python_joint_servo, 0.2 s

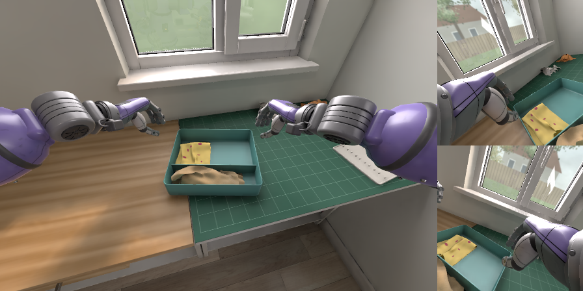R joints 98 59 -79 120 37 -46 69, 555 -110 204, 27 32 -91, 92 19 34, 25, tips 15 27 124, 21 67 126, 4 67 126, -12 68 122. L joints 79 68 -57 119 47 -42 53, 555 201 203, 29 -30 -91, -93 13 -34, 25, tips 15 -27 124, 21 -67 126, 4 -67 125, -13 -67 122. Torso joints 430. Base. Head 2 45. Camera 167 4 515, 71 3 -71, 4 -100 0
right.servo_j([1.714, 1.024, -1.379, 2.096, 0.652, -0.803, 1.204])
right.gripper.move(0.025)
right.move_thumb(0.015, 0.027, 0.124)
right.move_index(0.021, 0.067, 0.126)
right.move_middle(0.004, 0.067, 0.126)
right.move_ring(-0.012, 0.068, 0.122)
left.servo_j([1.387, 1.193, -1.000, 2.069, 0.825, -0.739, 0.926])
left.gripper.move(0.025)
left.move_thumb(0.015, -0.027, 0.124)
left.move_index(0.021, -0.067, 0.126)
left.move_middle(0.004, -0.067, 0.125)
left.move_ring(-0.013, -0.067, 0.122)
torso.move(0.430)
base.move(0.000, 0.000, 0.000)
head.move(0.037, 0.784)

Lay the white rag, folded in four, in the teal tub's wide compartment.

right.servo_j([1.713, 1.025, -1.379, 2.096, 0.653, -0.801, 1.204])
right.move_index(0.021, 0.067, 0.125)
left.servo_j([1.388, 1.192, -1.000, 2.069, 0.824, -0.740, 0.927])
left.move_thumb(0.015, -0.026, 0.124)
left.move_middle(0.004, -0.066, 0.126)
left.move_ring(-0.012, -0.068, 0.122)
base.move(0.004, -0.015, 0.009)
head.move(0.034, 0.784)
